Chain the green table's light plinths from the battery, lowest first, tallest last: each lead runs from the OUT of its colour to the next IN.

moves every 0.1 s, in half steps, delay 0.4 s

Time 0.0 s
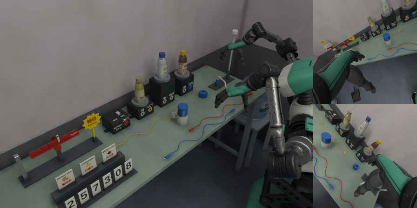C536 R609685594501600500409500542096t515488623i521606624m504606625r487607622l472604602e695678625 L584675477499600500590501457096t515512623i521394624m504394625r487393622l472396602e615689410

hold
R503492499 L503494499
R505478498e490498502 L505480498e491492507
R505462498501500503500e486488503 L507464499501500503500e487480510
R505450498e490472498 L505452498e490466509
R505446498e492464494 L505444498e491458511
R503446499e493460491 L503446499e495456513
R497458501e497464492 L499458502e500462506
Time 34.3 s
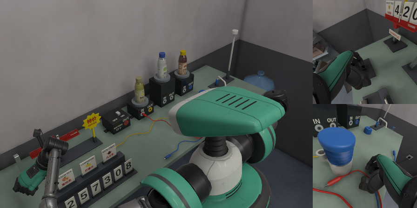C536 R556760543471595515548500588014t517527607i517567608m506544574r490540566l478539560e636683495 L390714407479595521571500570014t518474606i517432608m506457574r490460566l479461560e442678334

R500506500
R500500500
Rt500499500
hold
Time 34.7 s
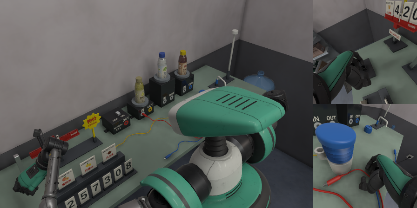C536 R556762543471595515548501588014t517527607i517567608m506544574r490540566l478539560e635684495 L390714407479595521571500570014t518474606i517432608m506457574r490460566l479461560e442678334

Rt500499500
hold
R500498500
Rt500504500i500496500
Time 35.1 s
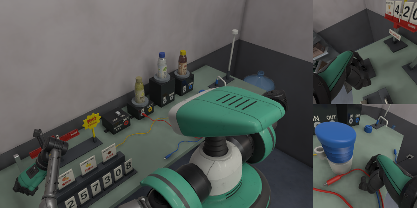C536 R556762543471595515548501588014t517526606i517567608m506544574r490540566l478539560e635684495 L390714407479595521571500570014t518474606i517432608m506457574r490460566l479461560e442678334

Rt500505500i500495500
hold
Rt500503500i500495500
Ri500495500
Rt500502500i501495500
Rt500502500i501495500
Rt500503500i501495500
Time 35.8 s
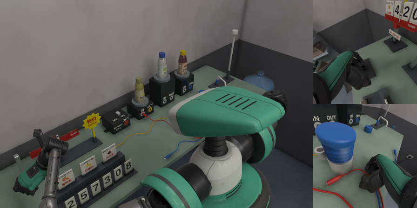C536 R556762543471595515548501588008t517530606i518563608m506543574r490540566l478539560e635684495 L390714407479595521571500570014t518474606i517432608m506457574r490460566l479461560e442678334

Rt500503500i500495500
Rt500503500i500495500
Rt500503500i500495499
Rt500504500i501495498
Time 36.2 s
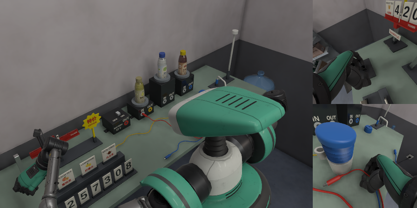C536 R556762543471595515548501588002t517533606i519557608m506543574r490540566l478539560e635684495 L390714407479595521571500570014t518474606i517432608m506457574r490460566l479461560e442678334

Ri501494498
Rt501504500i501495498
Rt501500500i500499499
Rt501503498i501496497m500500499r500500499l501500499
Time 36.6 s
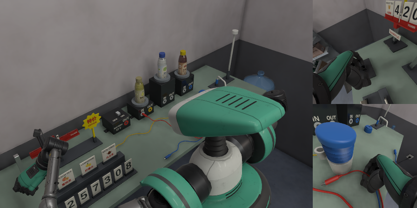C536 R556762543471595515548501588000t517536607i519553609m506543574r490540566l478539560e635684495 L390714407479595521571500570014t518474606i517432608m506457574r490460566l479461560e442678334

Ri501496497m500500497r500500497l501500497
hold
Rm500500497r500500497l500500497
Rm500500497r500500497l500501498
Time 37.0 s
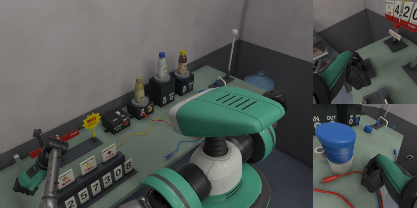C536 R556762543471595515548500588000t517537607i519552609m506543574r490540566l478539560e635684495 L390714407479595521571500570014t518474606i517432608m506457574r490460566l479461560e442678334

Rr500501498
R503498503500498500500m500500498r500501498l500501499
R510490508500492500500
R519486517500484500500
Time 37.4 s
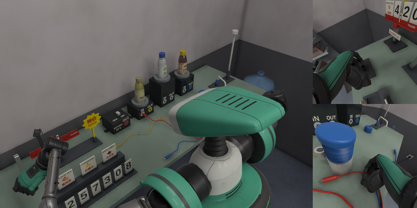C536 R556762543471595515548501588000t517537606i520551608m506544570r490540562l479539556e635684495 L390714407479595521571500570014t518474606i517432608m506457574r490460566l479461560e442678334

R531490526500476500500m500500499l500500499
R537496531500470500500t501504499
R540498534500466500500r500501499
R540498534502466501500t501504498i501495497m500501499
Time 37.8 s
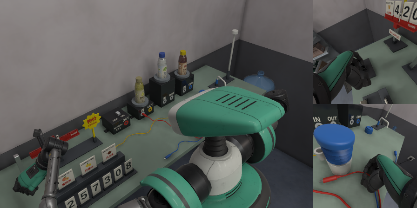C536 R558760545471595513542500591000t517537606i520551608m506544568r490541561l478540555e638682493 L390714407479595521571500570014t518474606i517432608m506457574r490460566l479461560e442678334

R540498534502468501500m500501498r500501498l501500499
R540498534500468500500t501504498
R538498533500466500500t500505498m500500498r500500498l500501498
R536498532500468500500i500495497m500500498r500501498
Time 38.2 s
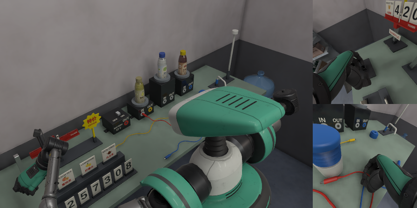C536 R566760552468595506519500598000t517538606i520551608m506544567r490542560l478540554e645677487 L390714407479595521571500570014t518474606i517432608m506457574r490460566l479461560e442678334

R533498529501470498500
R527498524503476499500t501505498m500500498l500501499
R514498512r499500499
hold
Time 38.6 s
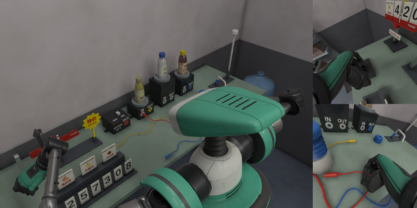C536 R574760559468595498496501600000t517538606i520551608m506545565r490542558l478541552e647674484 L390714407479595521571500570014t518474606i517432608m506457574r490460566l479461560e442678334

hold
hold
hold
Rm500501500
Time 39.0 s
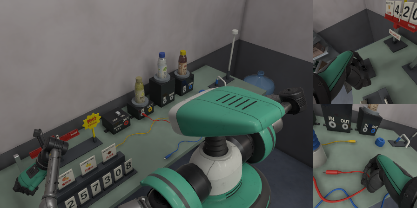C536 R577759562468595496485499599000t517538606i519551608m506545563r490543556l478542551e647674484 L390714407479595521571500570014t518474606i517432608m506457574r490460566l479461560e442678334

hold
R501500498
hold
R500500500
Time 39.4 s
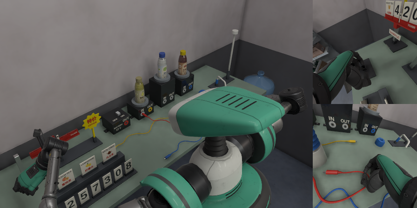C536 R577760562468595496485499599000t517538606i519551608m506545563r489543556l478542551e647674484 L390714407479595521571500570014t518474606i517432608m506457574r490460566l479461560e442678334

hold
R500500500t501504498i501496497
Rt501499499i500503498m500498503r500500502l501498502
Rt500492501i498512500m500497506r500499504l501497505
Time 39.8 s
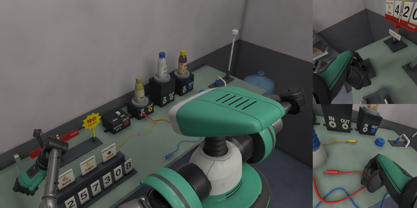C536 R577760562468595496485499599000t517538606i519551608m506545563r489543556l478542551e647674484 L390714407479595521571500570014t518474606i517432608m506457574r490460566l479461560e442678334

Rt500488501i498516500m500499510r501498505l501498507
Rt500489502i498513500
Rt500495500i499506500r500500502l500500504
Rm500500502r500500502
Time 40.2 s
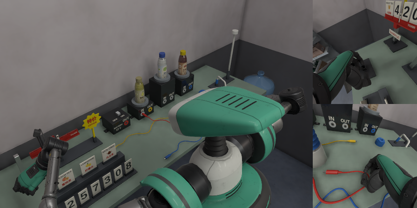C536 R577760562468595496485499599000t517536606i519556607m506543566r490542558l478540553e647674484 L390714407479595521571500570014t518474606i517432608m506457574r490460566l479461560e442678334

Rr500500502
Rr500500502
Rr500500502
R500492500
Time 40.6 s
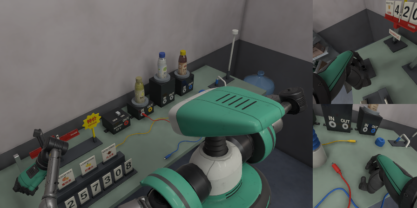C536 R577760562468595496485499599014t517526607i517568608m506544573r490541563l478539559e647674484 L390714407479595521571500570014t518474606i517432608m506457574r490460566l479461560e442678334

R500476500
R493460495500496500500r500499501
R479452487500486500500
R462458478499476502500e505500493
R448480470497468501500
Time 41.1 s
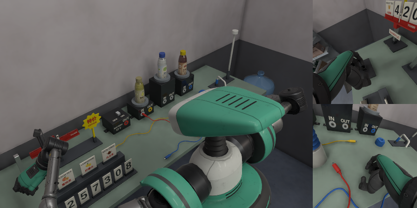C536 R577759562468595496485499599014t517526607i517568608m506543574r490541565l478539560e648673483 L390714407479595521571500570014t518474606i517432608m506457574r490460566l479461560e442678334

R439498464498464499500
R443506466500466500500
R451510471499470502500
R465516479500478500500
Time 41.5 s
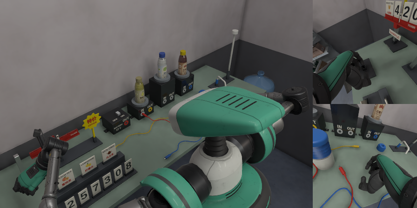C536 R572750558468595492473499596014t517526607i517568608m506543574r490540566l478539560e648672482 L390714407479595521571500570014t518474606i517432608m506457574r490460566l479461560e442678334

R479518487500488500500
R492512494
hold
R500500500
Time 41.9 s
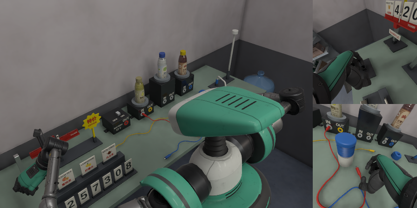C536 R561751551471594484451500587014t517526607i517568608m506543574r490540566l478539560e646675486 L390714407479595521571500570014t518474606i517432608m506457574r490460566l479461560e442678334

hold
hold
R500500500500514500500
R499500502500530500500
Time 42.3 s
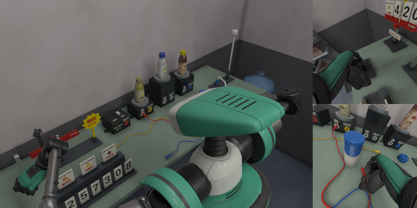C536 R559754550472594483448500586014t517526607i517568608m506543574r490540566l478539560e645675486 L390714407479595521571500570014t518474606i517432608m506457574r490460566l479461560e442678334

R497500501500538500500
R497500501500540500500
R497500503500540500500
R497500503500540500500
R497498503500540500500
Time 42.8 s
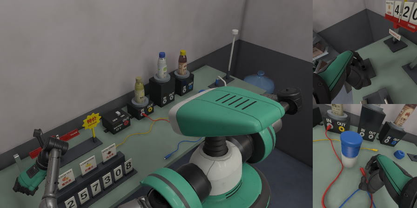C536 R559754550470595488464500593014t517526607i517568608m506543574r490540566l478539560e645675486 L390714407479595521571500570014t518474606i517432608m506457574r490460566l479461560e442678334

R498498504500538500500
R497500501500538500500
R497500501500538500500
R497500501500540500500
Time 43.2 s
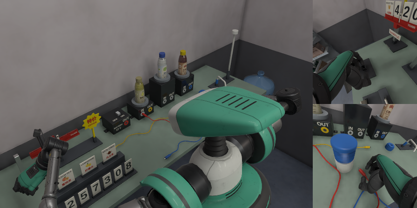C536 R558754551468595497493500600014t517526607i517568608m506543574r490540566l478539560e644676487 L390714407479595521571500570014t518474606i517432608m506457574r490460566l479461560e442678334

R497500501500536500500
R497500501500522500500
hold
R500500500
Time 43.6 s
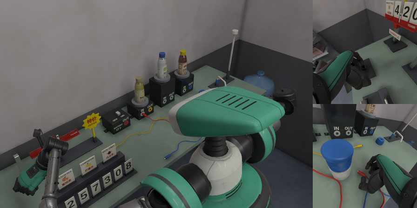C536 R558754552468595507521500598014t517526607i517568608m506543574r490540566l478539560e641679491 L390714407479595521571500570014t518474606i517432608m506457574r490460566l479461560e442678334

hold
hold
R500502500
R500506500500502500500
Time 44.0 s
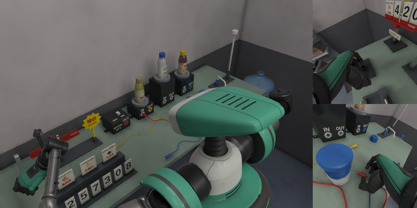C536 R557754552469595510531500595014t517526607i517568608m506543574r490540566l478539560e640680492 L390714407479595521571500570014t518474606i517432608m506457574r490460566l479461560e442678334

R500510500
R500510500
R499510502
R497510501502502501500
R498510499
R500510500
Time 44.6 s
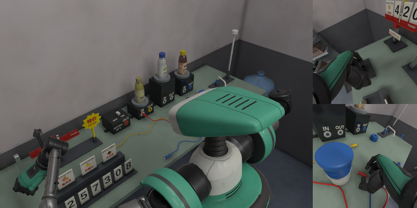C536 R557756552469595510532500595014t517526607i517568608m506543574r490540566l478539560e639681493 L390714407479595521571500570014t518474606i517432608m506457574r490460566l479461560e442678334

R500510500
R500510500
R500508500
R502508501
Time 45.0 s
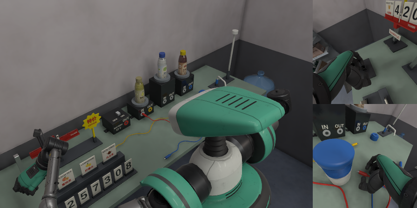C536 R557758552469594511533500595014t517526607i517568608m506543574r490540566l478539560e638682493 L390714407479595521571500570014t518474606i517432608m506457574r490460566l479461560e442678334

R500508500
R500508500
R500506500
R501506498
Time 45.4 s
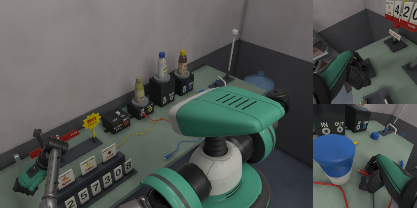C536 R557760552469594511533500595014t517526607i517568608m506543574r490540566l478539560e638682494 L390714407479595521571500570014t518474606i517432608m506457574r490460566l479461560e442678334

R501508498
R500508500
R500500500
hold
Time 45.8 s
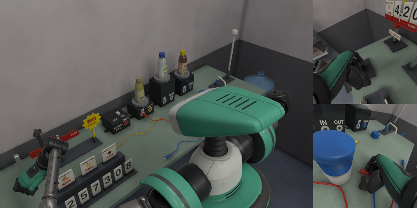C536 R557762553469594511533500595014t517526607i517568608m506543574r490540566l478539560e637683494 L390714407479595521571500570014t518474606i517432608m506457574r490460566l479461560e442678334

hold
hold
hold
hold
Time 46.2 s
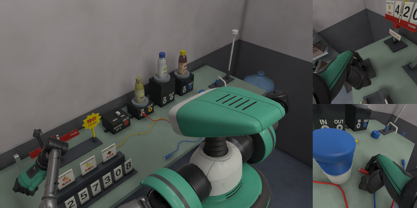C536 R557762552469594511533500595014t517527606i517568608m506543574r490540566l478539560e637683494 L390714407479595521571500570014t518474606i517432608m506457574r490460566l479461560e442678334

Rt500502500i501497500
Rt500505500i501495500
Ri501495500
Ri500495500
Ri500495500
Rt500501500i500495500
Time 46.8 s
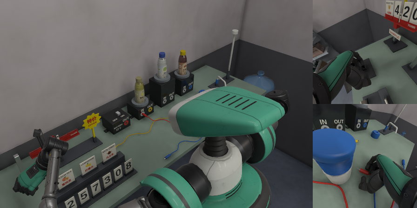C536 R557762552469594511533500595012t518527606i518566608m506543574r490540566l478539560e637683494 L390714407479595521571500570014t518474606i517432608m506457574r490460566l479461560e442678334

Rt500502500i501495500
Rt500503500i501495500
Rt500501500i500499499
Rt500502499i500497498r500500499l501500499
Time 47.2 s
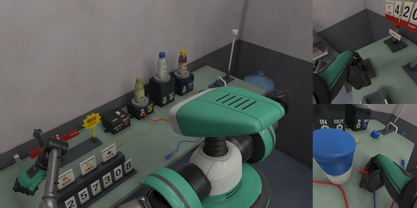C536 R557762552469594511533500595005t518532606i518560608m506543574r490540566l478539560e637683494 L390714407479595521571500570014t518474606i517432608m506457574r490460566l479461560e442678334

R500500500t501505497i501495496m500500497r500500497l501500497
Rt501507497i502493496
Rt500505498i501494497m500500497r500500497l501500497
Rt500503499i501495499m500500497r500500497l501500498
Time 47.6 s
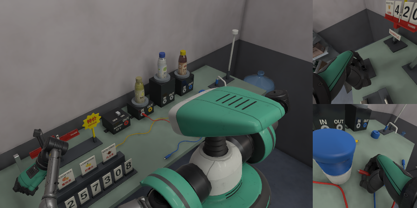C536 R557762552469594511533500595003t518533607i518557608m506543574r490540566l478539560e637683494 L390714407479595521571500570014t518474606i517432608m506457574r490460566l479461560e442678334

Rt500502499i500496499m500500497r500500497l500500498
Rm500500497r500500497l500500498
Rm500500497r500501498l500500498
R500496500l500501498
